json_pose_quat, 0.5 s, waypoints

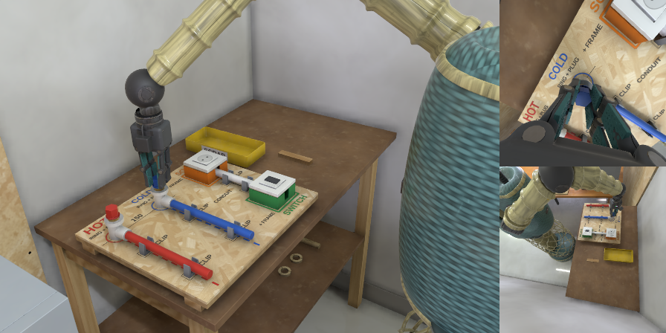R 777 79 121, 0 0 -100, -96 -28 0, 21. Base. Camera 11 809 739, 48 -72 -50, -84 -54 -3
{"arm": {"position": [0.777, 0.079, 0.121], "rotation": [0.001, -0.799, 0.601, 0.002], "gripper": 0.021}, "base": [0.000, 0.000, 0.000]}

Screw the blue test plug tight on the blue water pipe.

{"arm": {"position": [0.777, 0.080, 0.121], "rotation": [0.001, -0.483, 0.876, 0.003], "gripper": 0.012}}
